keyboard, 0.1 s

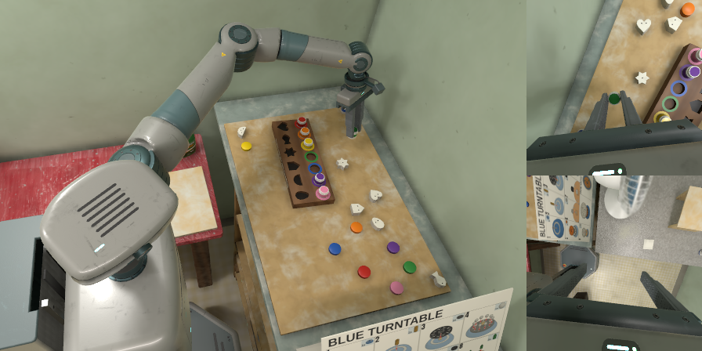R 218 548 -144, 0 100 0, 24 0 -97, 128. L 354 938 877, 18 97 -16, -70 2 -71, 29. Base. Camera 1888, 5 81 59, 100 -6 0

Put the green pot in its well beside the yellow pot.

L> a24 s13 e6 x4
